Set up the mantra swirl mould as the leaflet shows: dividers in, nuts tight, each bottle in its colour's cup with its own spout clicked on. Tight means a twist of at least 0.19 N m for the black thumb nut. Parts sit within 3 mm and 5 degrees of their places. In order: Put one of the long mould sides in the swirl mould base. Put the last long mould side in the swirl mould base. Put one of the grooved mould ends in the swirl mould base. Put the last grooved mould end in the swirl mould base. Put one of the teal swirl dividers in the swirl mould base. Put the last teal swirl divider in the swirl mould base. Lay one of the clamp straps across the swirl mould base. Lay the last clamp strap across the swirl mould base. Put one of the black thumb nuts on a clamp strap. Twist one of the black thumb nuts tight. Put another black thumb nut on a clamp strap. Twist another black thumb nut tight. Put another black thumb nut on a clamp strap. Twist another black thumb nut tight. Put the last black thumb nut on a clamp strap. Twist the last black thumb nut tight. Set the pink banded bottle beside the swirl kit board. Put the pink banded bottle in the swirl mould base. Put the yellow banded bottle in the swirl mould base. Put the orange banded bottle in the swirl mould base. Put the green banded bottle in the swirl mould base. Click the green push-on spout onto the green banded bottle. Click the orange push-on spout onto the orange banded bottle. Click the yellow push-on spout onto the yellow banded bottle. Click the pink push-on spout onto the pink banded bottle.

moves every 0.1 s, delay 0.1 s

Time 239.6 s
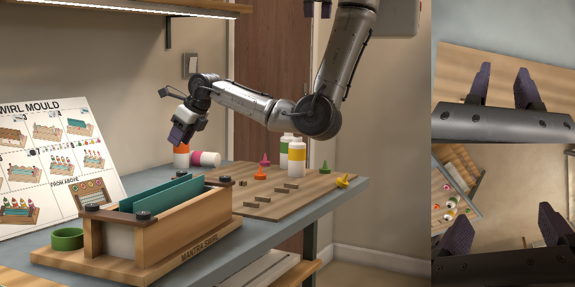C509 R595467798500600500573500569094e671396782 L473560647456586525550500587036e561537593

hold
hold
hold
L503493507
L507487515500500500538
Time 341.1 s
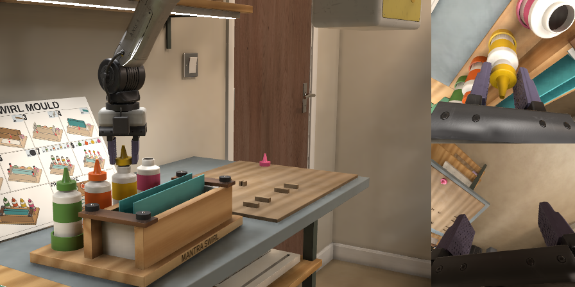C509 R626462767500600500592500539094e692391725 L451556548500600505600500505035e494446518

hold
L500502500
hold
hold
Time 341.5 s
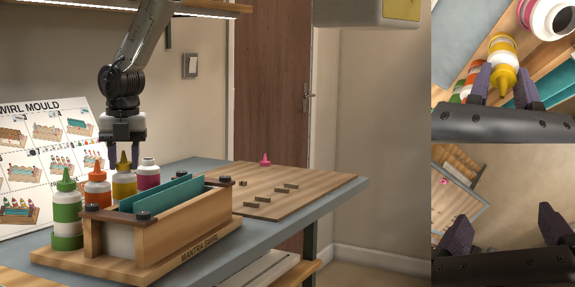C509 R626462767500600500592500539094e692391725 L451558548500600506600500505035e494448518

L500502500
L500504500
L500505500
L501506500
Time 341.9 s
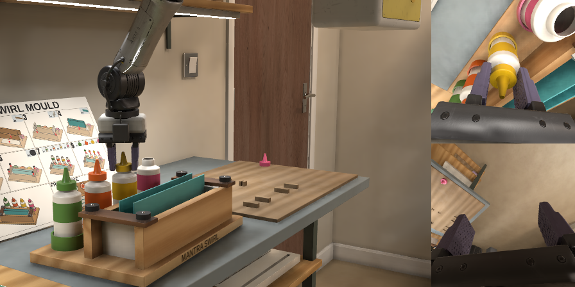C509 R626462767500600500592500539094e692391725 L451559548500600506600500505035e494448518

L501507500500500500500
L502507500
L503508501
L503507501
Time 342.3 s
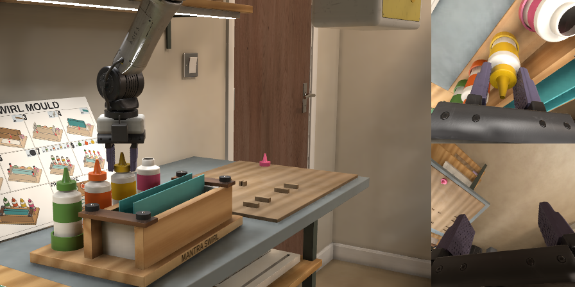C509 R626462767500600500592500539094e692391725 L450559548499600506600501505035e494449519

L503504501
L503501501
L502498501
L502496500
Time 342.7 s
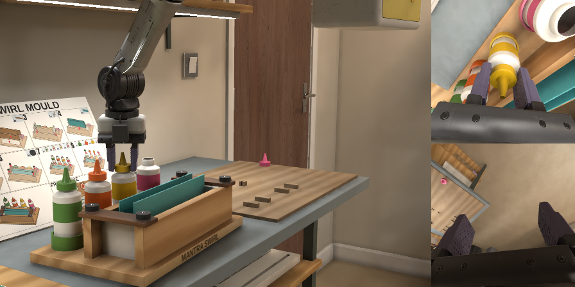C509 R626462767500600500592500539094e692391725 L451559548499600505600501505035e494448518

hold
L501499500
hold
hold
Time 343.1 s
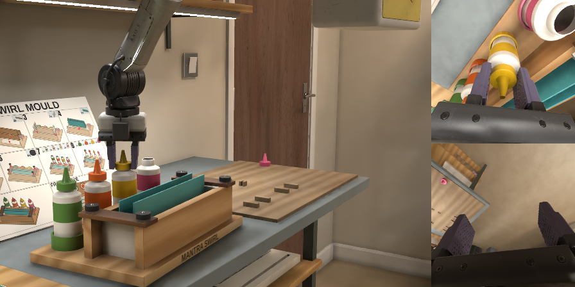C509 R626462767500600500592500539094e692391725 L451558548499600506600501505035e494447518

L501502501
L501504501500500499515
hold
hold
L501501500
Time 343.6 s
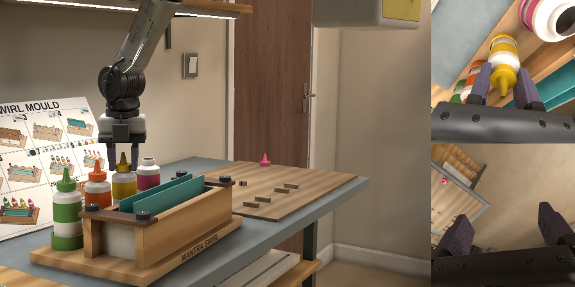C509 R626462767500600500592500539094e692391725 L451559548499600505600501505035e494448518

hold
hold
hold
hold
L500495500
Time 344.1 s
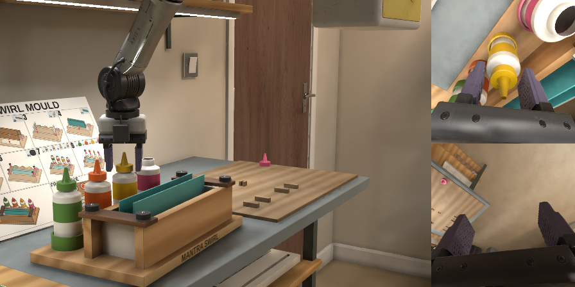C509 R626462767500600500592500539094e692391725 L451559548500600506600500505050e494449518

L500487499
L500472499
L503461501500500500504
L514461508500503500500
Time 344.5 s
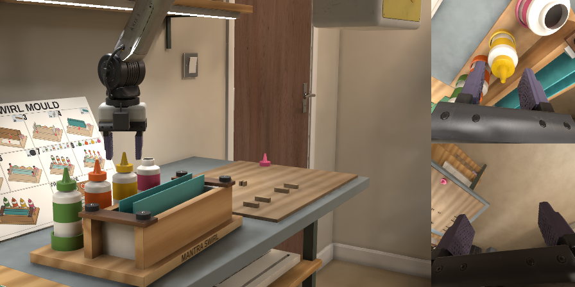C509 R626462767500600500592500539094e692391725 L451551548499600505600500505050e494442518

L528471516500507500500
L541485523500510500500
L548496528500513500500
L552503535500515500500
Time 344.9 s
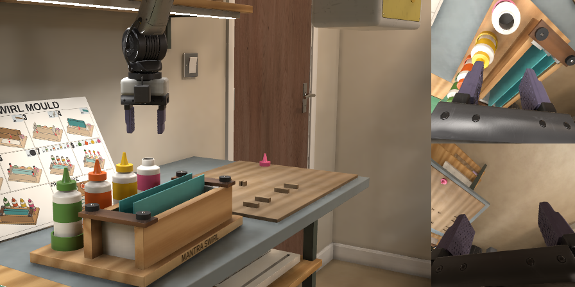C509 R626462767500600500592500539094e692391725 L465540556499600505600501493054e495426519

L552505542500515500500
L547505553500514500500
L540504561500513500500
L530503557500510500500
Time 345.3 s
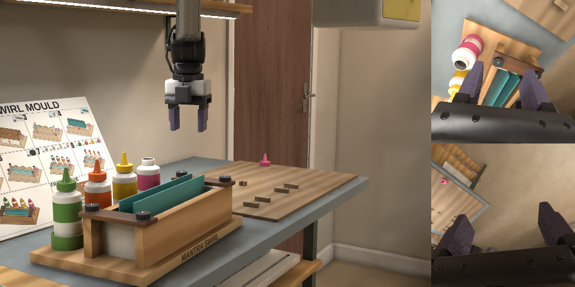C509 R626462767500600500592500539094e692391725 L486542576500600505596501471054e494433519

L520502549500506500500
L515501549500504500500
L515501552500504500500e496567521
L513502555500504500500
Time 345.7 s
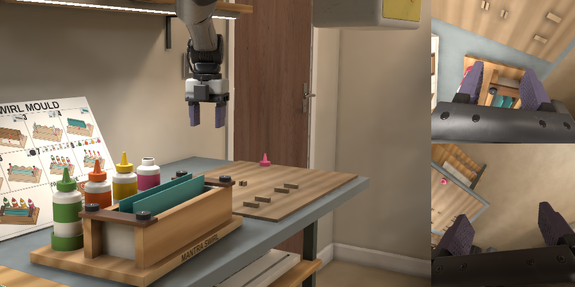C509 R626462767500600500592500539094e692391725 L496542599500600504593501463054e493460521

L511502558500505501500
L511502561500505500500
L510501564500504500500
L509501564500504500500
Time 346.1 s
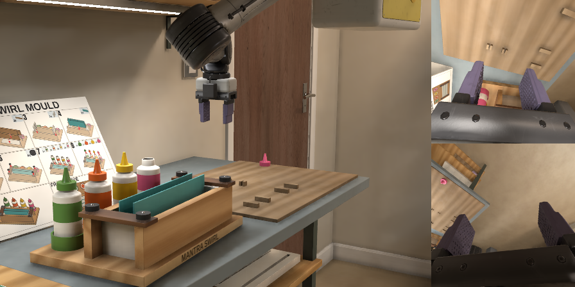C509 R626462767500600500592500539094e692391725 L501543625500600504590502456054e491490539

L509501565500504500500
L509501564500504500500
L509501565500504501500
L509501565500504501500
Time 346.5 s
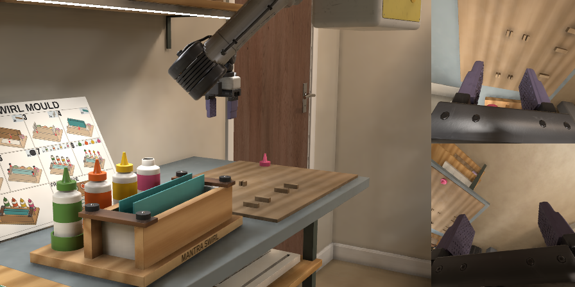C509 R626462767500600500592500539094e692391725 L504543654501600504587501451054e490508568

L509501565500505500500
L509501564500505500500
L509500564500504500500
L509501562500504500500
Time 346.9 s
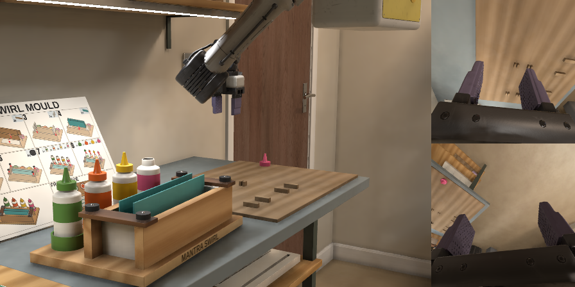C509 R626462767500600500592500539094e692391725 L509544682500600503583501445054e492513599

L509501560501504500500
L510503554501504500500
L510503549501504501500
L510504542501504501500
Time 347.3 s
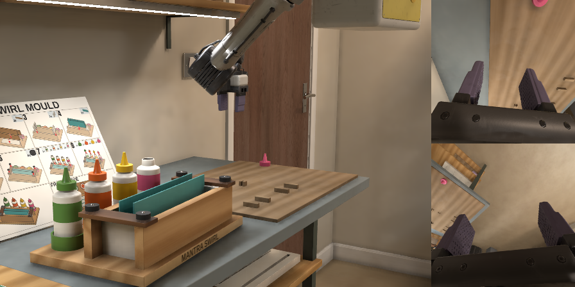C509 R626462767500600500592500539094e692391725 L513545708500600503580501440054e497509624

L510506537500505500500
L514510535500508500500
L520514531500511500500
L527521512500514500500
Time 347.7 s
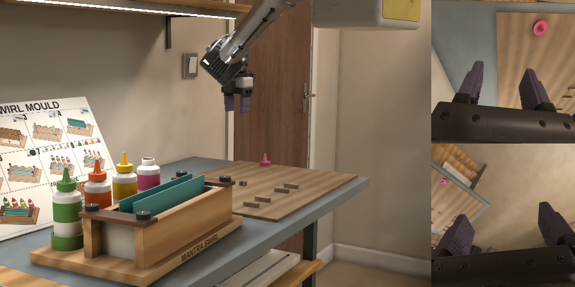C509 R626462767500600500592500539094e692391725 L519548724500600502573501432054e505505641

L530527490500517500500
L530531474500519500500
L528531469499518500500
L521535474499512500500
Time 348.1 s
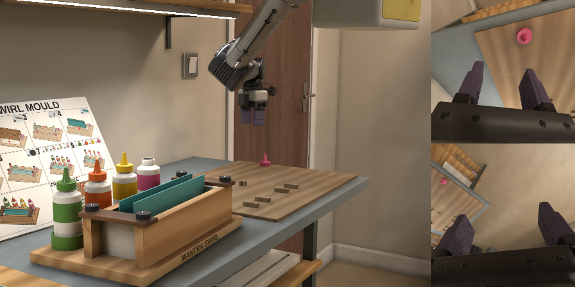C509 R626462767500600500592500539094e692391725 L532559720500600501553501415054e510508641

L513537483
L506527492500501500500
L502514497
L500504501
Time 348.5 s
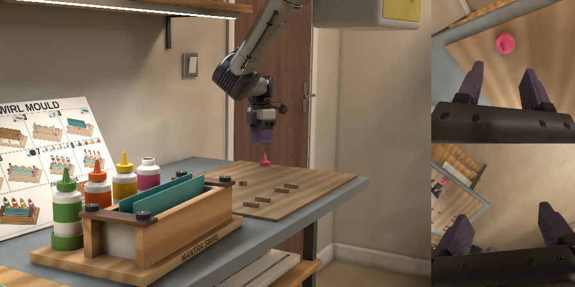C509 R626462767500600500592500539094e692391725 L537572713500600500546500411054e513514636

hold
hold
hold
L504511501
L507522503
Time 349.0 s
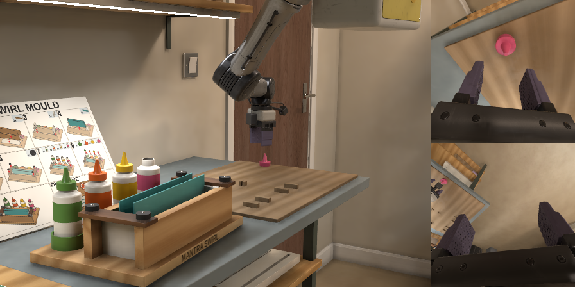C509 R626462767500600500592500539094e692391725 L537573713500600500546500411054e514515636

L510529504
L509531504
L506528502
L502520501
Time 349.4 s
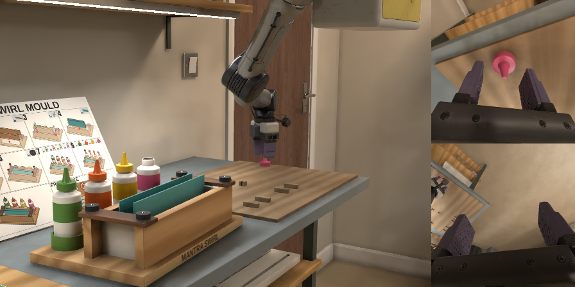C509 R626462767500600500592500539094e692391725 L540585715500600500546500411054e521516638

L499510500
L500503500
hold
L500500500500500500473
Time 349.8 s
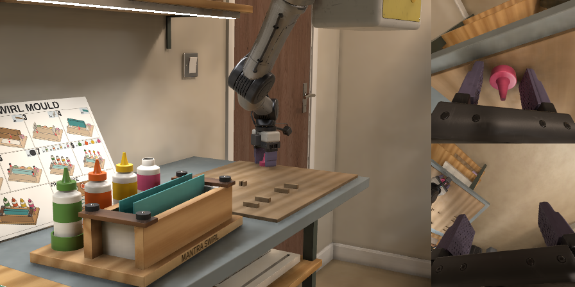C509 R626462767500600500592500539094e692391725 L541590715500600500546500411054e524517640

hold
L500501500
hold
L500500500
hold
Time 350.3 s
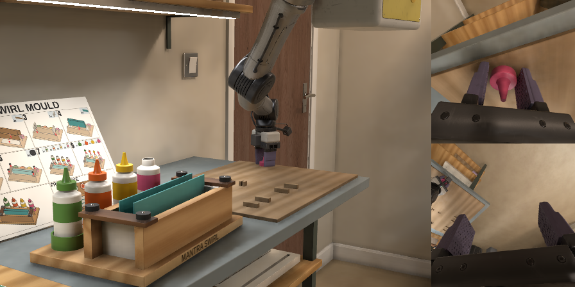C509 R626462767500600500592500539094e692391725 L541590715500600500546500411036e524517640

hold
hold
L500495500
L499488498
L493477489500499500500
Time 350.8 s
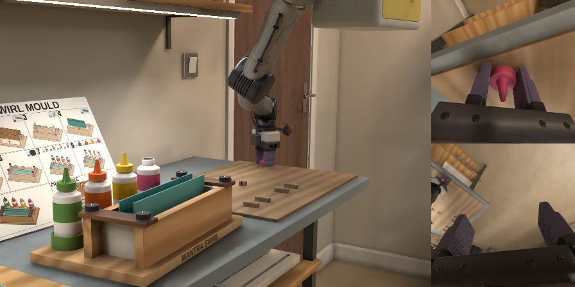C509 R626462767500600500592500539094e692391725 L541590715500600500546500411035e524517639

L487469477500497500500
L481474465500494500500
L477482457500492499500e468504456
L474487450499491499500e469502451
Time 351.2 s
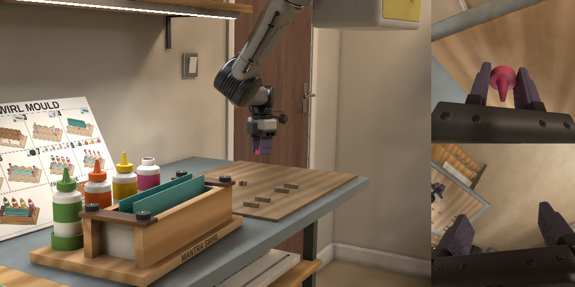C509 R626462767500600500592500539094e692391725 L536578706500600501550501414035e513518628

L471488446499490500500
L470488444499490500500
L470488445499490500500
L470487445500490500500
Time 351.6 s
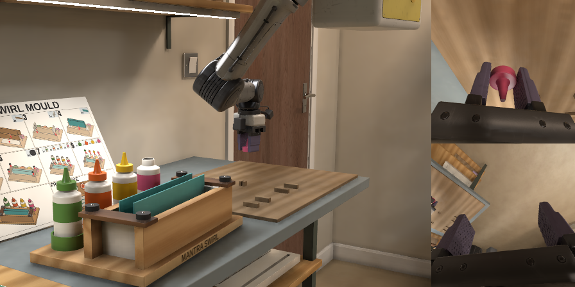C509 R626462767500600500592500539094e692391725 L524573683500600500562500422035e500518605

L471487444500491500500
L470488444499491500500
L470488445499490499500
L470487445500490500500
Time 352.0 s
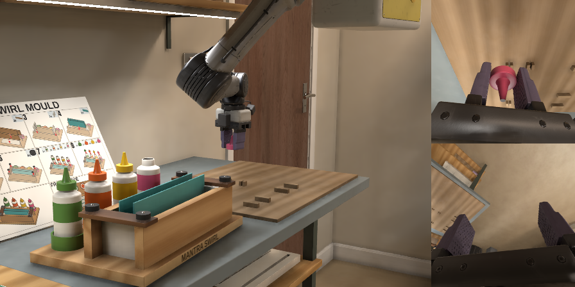C509 R626462767500600500592500539094e692391725 L512567662500600501571501430035e492513580

L470487445500491500500
L470487445500491500500
L470487445500491500500
L471487446500490500500
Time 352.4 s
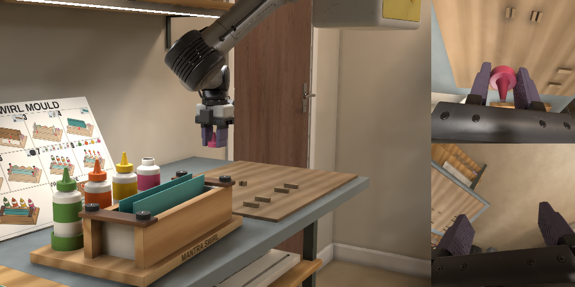C509 R626462767500600500592500539094e692391725 L497561635500600501582501443035e488500554

L471487446500490500500
L471487445499491500500
L470487445499491500500
L470487446500491500500
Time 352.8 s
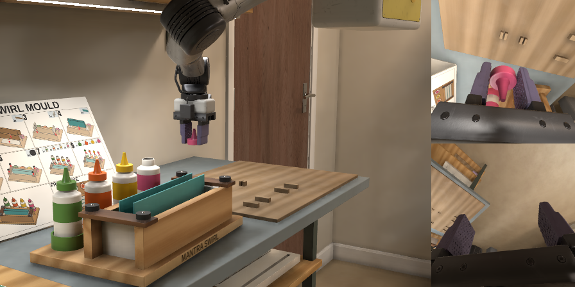C509 R626462767500600500592500539094e692391725 L485555611500600500589500455035e489480534

L470487445500490500500
L470487445500490500500
L471487447500491500500
L474491451500492500500
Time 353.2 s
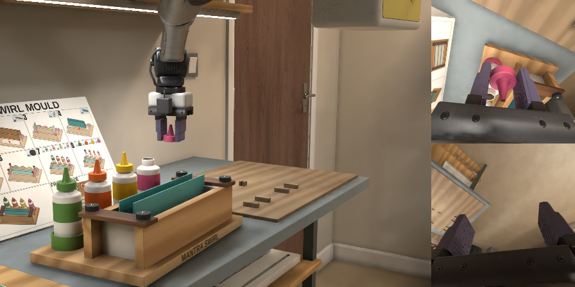C509 R626462767500600500592500539094e692391725 L471549587500600500595500469035e491457522

L477498458500492500500
L486511473
L495521489
L500520499
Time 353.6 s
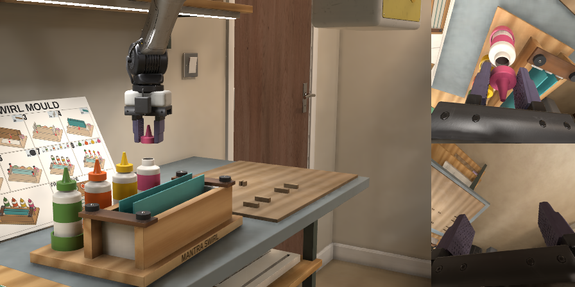C509 R626462767500600500592500539094e692391725 L462548569500600500598500479035e493446518

L500512500
hold
L500501500
hold
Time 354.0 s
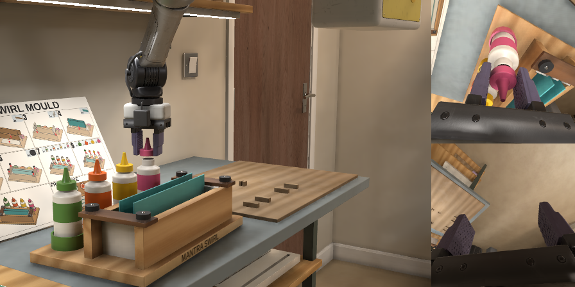C509 R626462767500600500592500539094e692391725 L462555568500600500598500479035e493451519

hold
L501504501
L501508502
L501510501
L500508500500499500500
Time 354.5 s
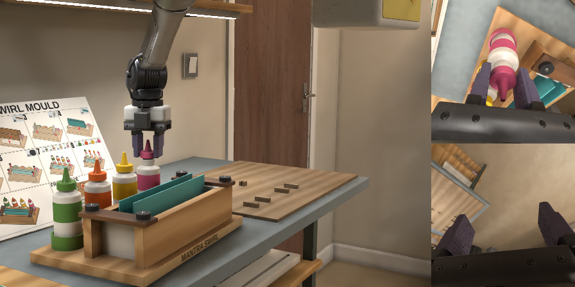C509 R626462767500600500592500539094e692391725 L462557569500600500598500479035e493452520

L500504500
L500501500500500500500
hold
hold
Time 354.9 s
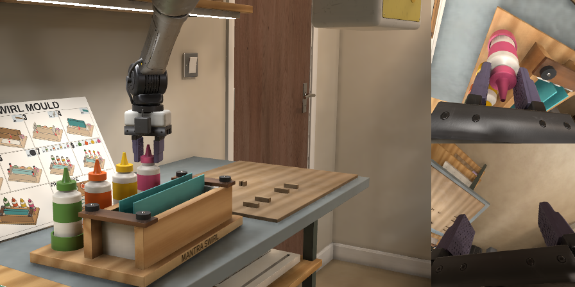C509 R626462767500600500592500539094e692391725 L462559569500600500598500479035e493454520

L500502500
L500505500
L500506500
L500506500
L501507500
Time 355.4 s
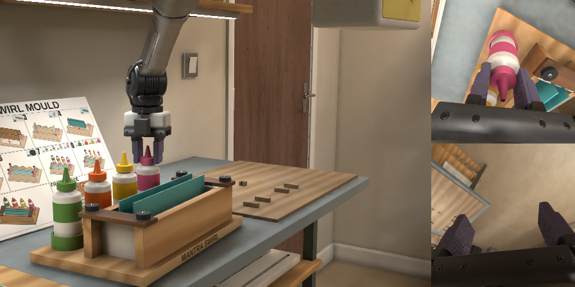C509 R626462767500600500592500539094e692391725 L461559569500600500598500479035e493455520

L501507501
L501508501
L501507500
L502504500
L502501500
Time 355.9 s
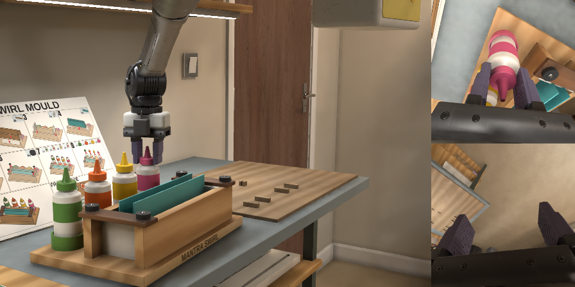C509 R626462767500600500592500539094e692391725 L461560569500600500598500479035e493455520

L501499500
L500496500
L500496501
hold
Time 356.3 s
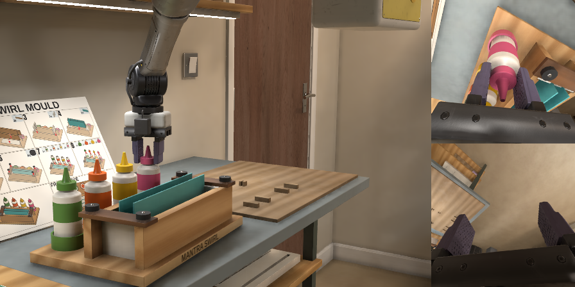C509 R626462767500600500592500539094e692391725 L462559569500600500598500479035e493455520

hold
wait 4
L501500501
hold
hold
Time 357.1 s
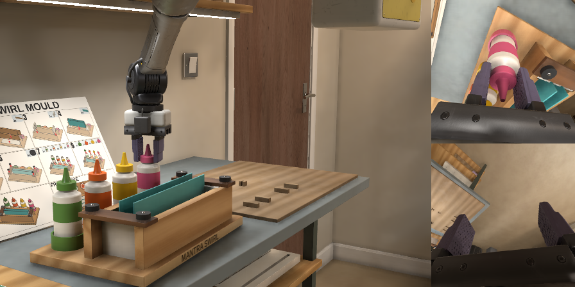C509 R626462767500600500592500539094e692391725 L462559569499600500598501479035e493454520

L501500500501500499500
L501501500
L500503500
L500504501500500500515
